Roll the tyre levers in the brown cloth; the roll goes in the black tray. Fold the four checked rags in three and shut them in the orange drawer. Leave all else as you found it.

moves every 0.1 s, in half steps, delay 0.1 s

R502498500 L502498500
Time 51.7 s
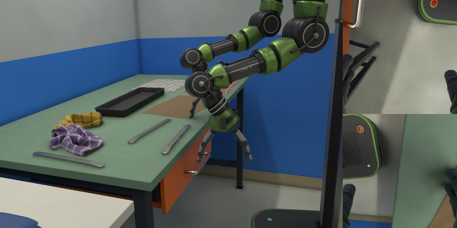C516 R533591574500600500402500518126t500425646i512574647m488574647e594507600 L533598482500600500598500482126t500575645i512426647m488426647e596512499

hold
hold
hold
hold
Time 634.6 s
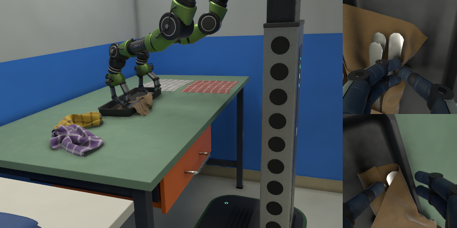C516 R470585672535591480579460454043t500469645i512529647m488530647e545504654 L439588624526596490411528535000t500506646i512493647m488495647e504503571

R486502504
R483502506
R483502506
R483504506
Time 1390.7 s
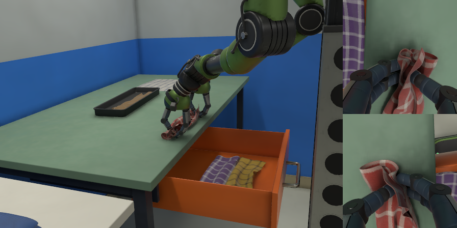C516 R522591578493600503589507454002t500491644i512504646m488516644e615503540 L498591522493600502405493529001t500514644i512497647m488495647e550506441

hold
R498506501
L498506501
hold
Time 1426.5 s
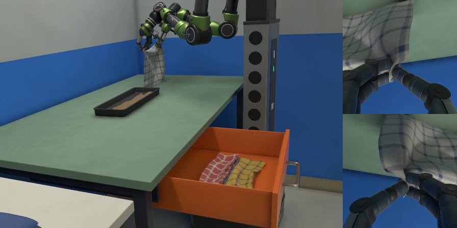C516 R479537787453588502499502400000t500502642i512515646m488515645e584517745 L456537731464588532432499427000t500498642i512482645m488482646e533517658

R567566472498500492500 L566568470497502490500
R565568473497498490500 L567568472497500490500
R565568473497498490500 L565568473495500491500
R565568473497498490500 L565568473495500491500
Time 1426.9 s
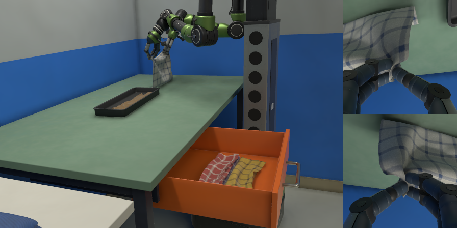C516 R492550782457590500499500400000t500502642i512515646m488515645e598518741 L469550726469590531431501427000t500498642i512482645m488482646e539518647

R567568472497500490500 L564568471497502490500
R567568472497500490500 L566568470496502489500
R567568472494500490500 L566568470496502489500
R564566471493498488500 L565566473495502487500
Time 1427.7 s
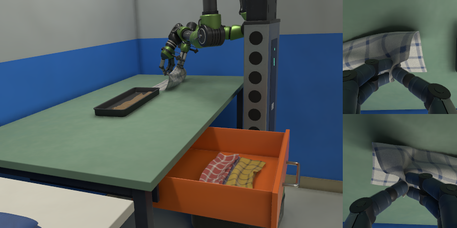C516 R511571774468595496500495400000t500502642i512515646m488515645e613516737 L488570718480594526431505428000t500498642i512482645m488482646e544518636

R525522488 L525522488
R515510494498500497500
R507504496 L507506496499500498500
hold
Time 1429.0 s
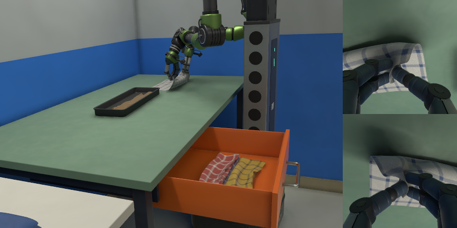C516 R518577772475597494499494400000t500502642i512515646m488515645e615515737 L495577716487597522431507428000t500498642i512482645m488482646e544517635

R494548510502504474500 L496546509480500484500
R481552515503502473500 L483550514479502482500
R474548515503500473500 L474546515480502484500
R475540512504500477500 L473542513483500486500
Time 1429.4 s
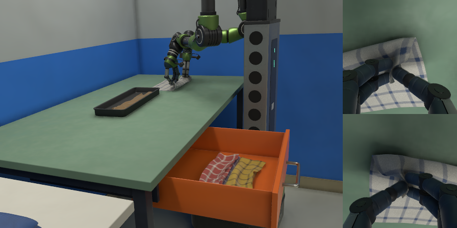C516 R517585774489599496496495400000t500502642i512515646m488515645e608517739 L494585717495599511431505428000t500498642i512482645m488482646e541518643

R481530506502500483500 L480532509485500490500
R490522503503500489500 L489524504
R496514500 L496514500494500497500
R500508500501500497500
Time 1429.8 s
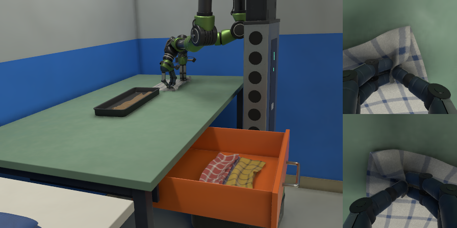C516 R514591775499600497496497400000t500502642i512515646m488515645e598518741 L491590719501600503431503427000t500498642i512482645m488482646e537518652

hold
L502500499
hold
hold
hold
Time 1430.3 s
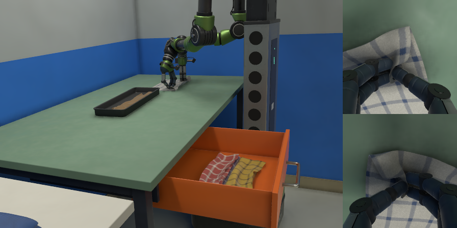C516 R514591775499600497496497400000t500502642i512515646m488515645e597518741 L491591719502600502431503427000t500498642i512482645m488482646e537518653

hold
Rt500511494i500488496m500488496 Lt500490494i500512496m500512496
Rt500499499i500495498m500495498 L499500498t500502499i500506498m500506498
R501500502t500480503i500506501m500506501 L498500497t500520503i500496500m500496500
R502500503t500470503i500512501m500512501 L497500495t500528504i500490501m500490501
R503500505t500473503i500514502m500515502 Lt500527503i500489502m500488502
R503500505t500478501i500513501m500513501 L497500495t500518501m500489501
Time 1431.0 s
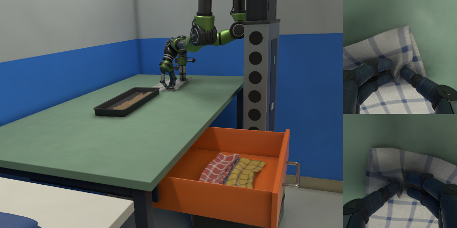C516 R514591775499600497496497400014t500488644i512519646m488519646e597518741 L490591718502600502431503427017t500513644i512479645m488480645e537518653

R503502505t500483501i500505500m500505500 Lt500513501m500492501
Rt500486501i500501500m500501500 L497500495t500510501
R502502503 L497500495t500508501
R503502505t500503500i500496499m500497499 L497502495t500507501m500499500
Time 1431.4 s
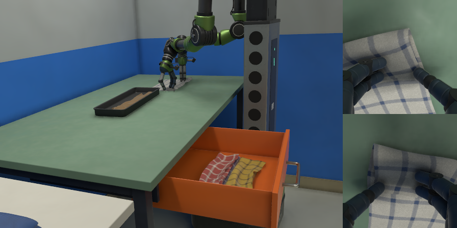C516 R514591776499600497496497400044t500468645i512529647m488529647e596518741 L490591718502600502431503427041t500529645i512473647m488469647e537518653

R503502505t500512498i500492498m500493498 L497502495t500502501i500501500
R503502505t500518496i500488497m500488497 L497502495t500496499i500504499m500504499
R502502503i500490498 L497500495t500491498i500507498m500507498
R502500503t500507499i500494499m500494499 L497500495t500490498i500508498m500508498
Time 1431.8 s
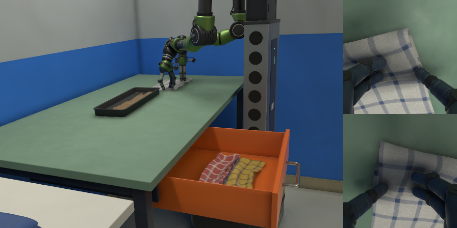C516 R515591777499600497496497400027t500478643i512522645m488523645e596518741 L489591717501600502431503427041t500530645i512473647m488470647e537518652

R502498503t500500502i500498501m500498501 L499500494t500494499i500505499m500506499
Rt500497503i500500501m500500502 Lt500498500i500502500m500503500
Rt500497502i500501501m500501501 Lt500501501i500500501m500501501
Rm500501501 Lm500499501
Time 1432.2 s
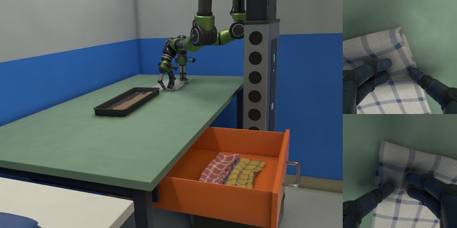C516 R514591778499600497496497400017t500484643i512517645m488517645e596518741 L489591717502600502431503427025t500521643i512480645m488477645e537518652

Rt500498501 Lt500502501
Rt500497501i500501501m500501501
hold
R500496500t500497502i500502501m500502501 L500496500t500502501i500499501m500499501
R500490500t500494501i500504500m500504500 L500490500t500503501i500497501m500498501
R498478501t500492501i500507500m500507500 L498476501t500504501i500495501m500498501
R494466501m500506500 L494464501i500495500m500498500
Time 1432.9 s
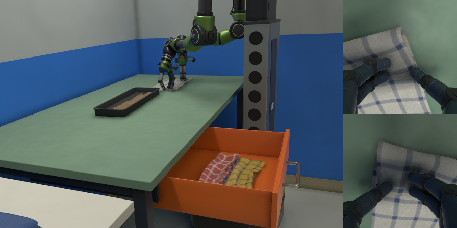C516 R515590778499600497496497400023t500480645i512520646m488520646e596518741 L489590717502600502431503427029t500524645i512479647m488476646e537518652

R474462507502498499500 L477462508500504500500
R450470514t500498500 L453470514498506501500t500501500
R429478521504496500500 L433478523497508504500
R419486527 L420486528497508504500
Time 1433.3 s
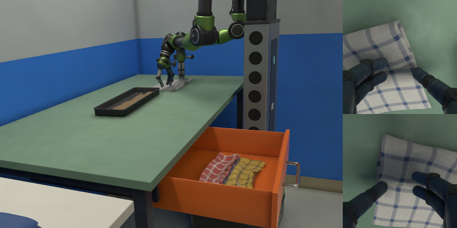C516 R511585779500600498496498400035t500474645i512525646m488526646e594518742 L486585718502600502430503428035t500526645i512474647m488474646e536518653

R417492528504494500500 L418492529497508502500
R419498527 L420498528498508501500
R428508524 L430508523
R443518520 L444518519
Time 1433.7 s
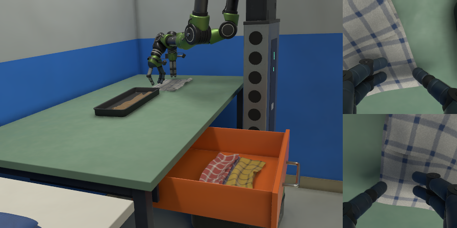C516 R496584784500600500499500400036t500473645i512526646m488526646e577517746 L471584723501600500427501432036t500527645i512474647m488474646e529515664

R460522515 L460522515
R474518510 L474518510
R487510505 L487512505
R494504501
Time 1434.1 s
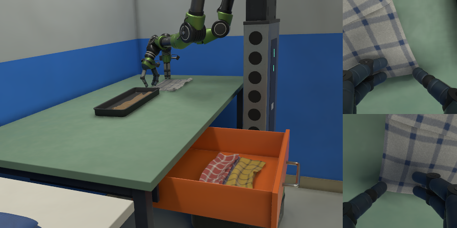C516 R490587787500600500499500400036t500473645i512526646m488526646e572515748 L464587726501600500426501432036t500527645i512474647m488474646e525514667

hold
hold
hold
R502502499500498500500 L502502499
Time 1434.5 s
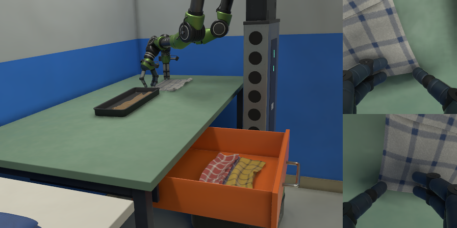C516 R489588787500600500499500400036t500473645i512526646m488526646e571515748 L463588726500600500426501432036t500527645i512474647m488474646e525514668

R502506499500494500500 L502506499
R503512501500492500500 L503510498498502501500
R503516501500488500500 L503514498500504500500
R501514502500488500500 L503514498
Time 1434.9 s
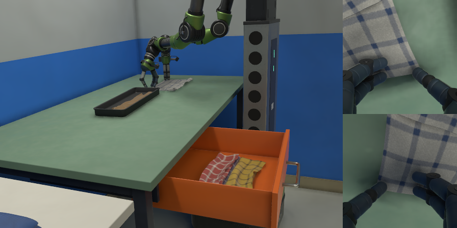C516 R489589787500600500502500400036t500473645i512526646m488526646e571515748 L464589726500600500426500433036t500527645i512474647m488474646e525514668

R501512502 L503512496
L503508496
hold
R502502499500498500500
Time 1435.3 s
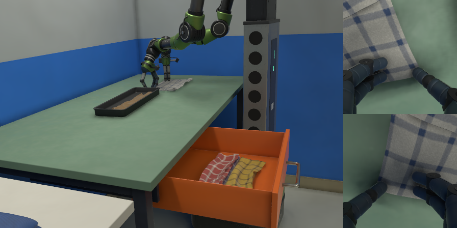C516 R489591787500600500507500400036t500473645i512526646m488526646e571515748 L464591726501600500425501434036t500527645i512474647m488474646e525514668

hold
Rt500500501
Rm500500501
hold
R503504498 L502502499
R503506498t500499500 L502504499t500501500
Lm500500501
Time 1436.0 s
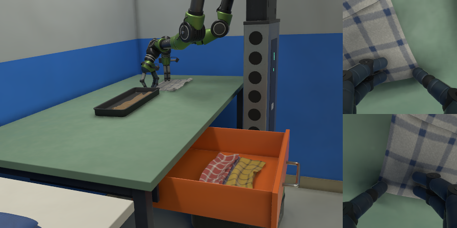C516 R488591787500600500508500400035t500473646i512526646m488526647e571515748 L464591726501600501425501434036t500527645i512474646m488474646e525514668

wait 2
Rt500505500i500496500m500495500 Lt500496500i500505500m500504500
Lm500505500
Rt500505500i500496500m500495500 L502504499t500496500
R503506501t500505500i500496500m500501500 L502504499498500501500t500496500i500505500m500505500
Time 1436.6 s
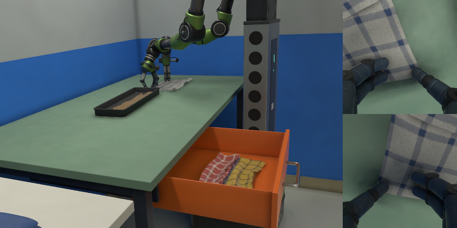C516 R488591787500600499508499400030t500476646i512524646m488524646e571515748 L464591726501600501425501434031t500525645i512477647m488476646e525514668

Rt500505500i500495500m500501500 Lt500496500i500505500
Rt500505500 L501506497t500496500i500505500m500505500
Rt500505500i500499500 Lt500496500i500505500m500505500
Rt500505500 L500504496t500496500i500506500m500505500
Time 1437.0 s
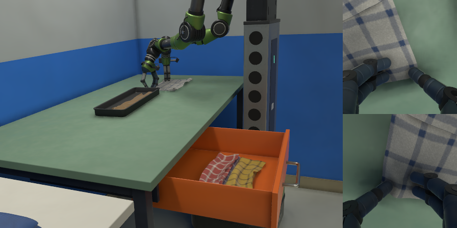C516 R488591787500600499508499400025t500482645i512523647m488525646e571515748 L464591726501600501425501434024t500520645i512479647m488478647e525514668

Rt500505500 Lt500496500m500505500
Rt500505500 Lt500496500i500501499m500506499
Rt500505500i500499500 Lt500496500m500506499
Rt500505500 Lt500495500m500506499
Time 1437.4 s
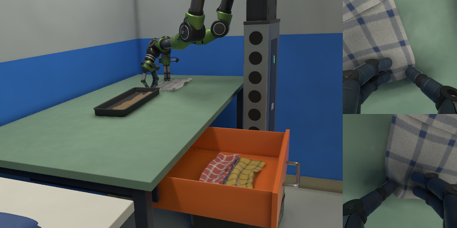C516 R488591787500600499508499400019t500488645i512524647m488525646e571515748 L464591726501600501425501434018t500516645i512480647m488480647e525514668

Rt500505500 Lt500495500m500501500
Rt500505500 Lt500495500
Rt500505500 Lt500495500
Rt500505500 Lt500495500m500501500
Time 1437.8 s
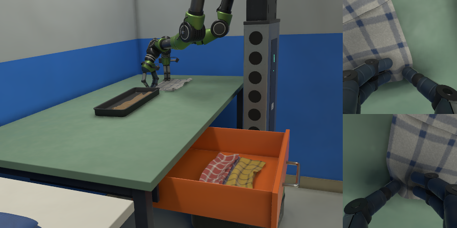C516 R488591787500600499508499400013t500494645i512523647m488525646e571515748 L464591726500600501425501434013t500511646i512481646m488480647e525514668

Rt500504498i500496499m500497499 Lt500494500
Rt500510494i500489497m500490498 Lt500494500
Rt500516490i500484495m500484496 Lt500494500
Rt500514491i500485495m500484496 Lt500493496i500506499m500508498
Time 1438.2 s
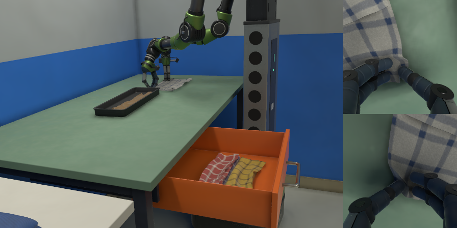C516 R488591787500600499508499400005t500500643i512521646m488524646e571515748 L464591726500600501425501434008t500505646i512481646m488479647e525514668

Rt500510494i500489497 Lt500487492i500512497m500514496
Rm500488497 Lt500484489i500516494m500519494
R503504501 L501504497t500488492i500512495
R503506501i500489496 Lt500491495
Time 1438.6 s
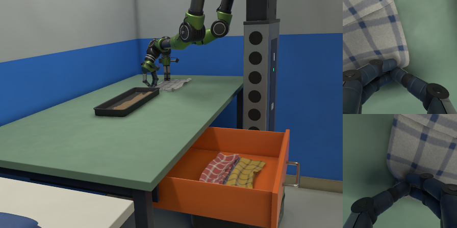C516 R488591787500600499508499400000t500506640i512516645m488519645e571515748 L464591726500600501425501434000t500494640i512488645m488484646e525514668

hold
L500506496
Li500510496
Lt500492495
L501504497
R504506500
L501506497
R503506498 Lm500513495
hold
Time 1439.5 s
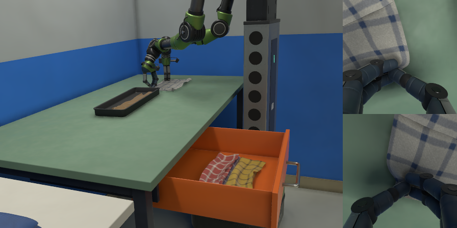C516 R488591787500600499508499400000t500506640i512516645m488519645e571515748 L464591726500600501425501434000t500493640i512489644m488486645e525514668

L503504496
R503506498i500489496 L503504498
hold
L502504499
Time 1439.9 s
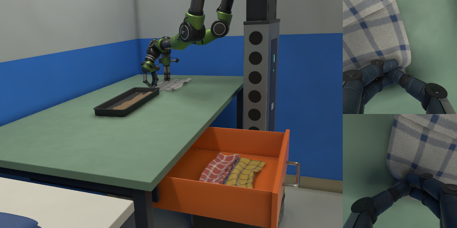C516 R488591787500600499508499400000t500506640i512516645m488518645e571515748 L464591726500600501425501434000t500492639i512489644m488489644e525514668

R503506498
L502506499
R503506496
L502504499
hold
R503506496 L502504499
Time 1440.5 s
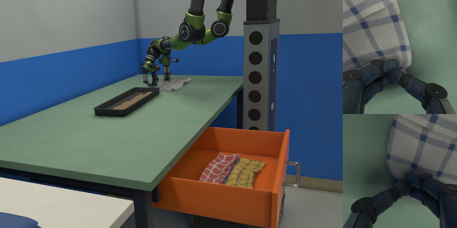C516 R488591787500600500508500400000t500506640i512516645m488518645e571515748 L465591726500600500425500434000t500492639i512489644m488490644e525514669

hold
R504506495
hold
hold
R503506498
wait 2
R503504498t500506496i500491497m500491497 Lt500496498i500507498m500507498
Rt500491502i500499499m500498499 L502502499t500512503i500498500m500497500
Rt500475505i500508501m500507501 Lt500528505i500487502m500487502
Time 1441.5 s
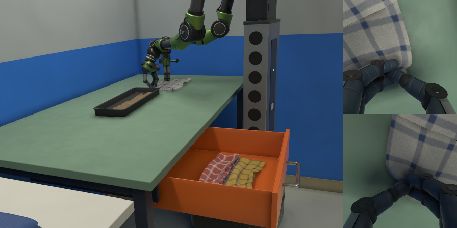C516 R488591786500600500508500400000t500504640i512515645m488517645e571515748 L465591726500600500425500434000t500495640i512490644m488490644e525514669

R504502500500502500500t500470505i500512502m500510502 L501500497t500531505i500483502m500483502
Rt500473503i500513502m500511502 Lt500527504i500482503m500482503
Rt500478502i500511502m500510502 L502502495502498499500t500521502i500485502m500485502
R503504501500502500500t500483501i500509501 Lt500517502i500489502m500488502
